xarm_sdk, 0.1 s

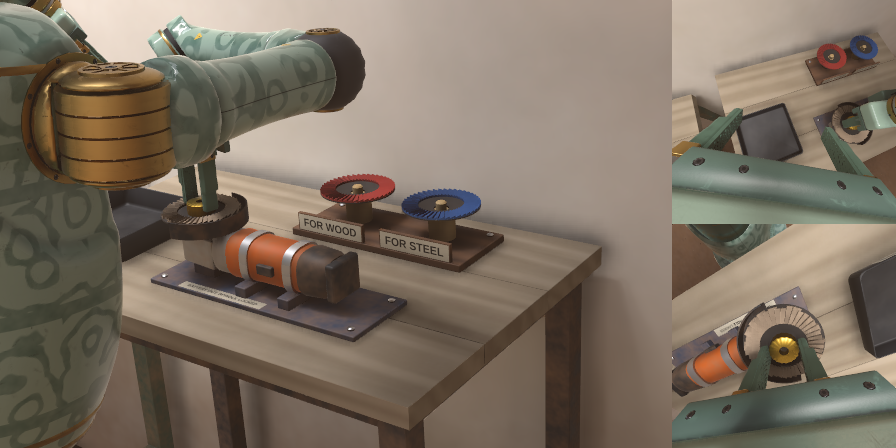R 446 36 120, 0 0 -100, 24 97 0, 39. L 492 242 268, 54 -29 -79, -54 -84 -6, 110. Base. Camera -576 -980 645, 74 56 -38, 58 -81 -7
right.set_servo_cartesian([445.9, 35.9, 119.7, -179.8, -0.3, 165.9])
right.set_gripper_position(300)
left.set_servo_cartesian([492.4, 241.7, 268.4, -175.6, -37.3, -35.2])
left.set_gripper_position(850)
base.move(0.0, 0.0, 0.0)

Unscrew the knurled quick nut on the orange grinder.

right.set_servo_cartesian([445.3, 35.6, 120.0, -179.8, -0.3, 195.4])
right.set_gripper_position(223)
left.set_servo_cartesian([492.2, 241.5, 268.3, -175.7, -37.2, -35.1])
base.move(-0.2, 0.1, 0.0)
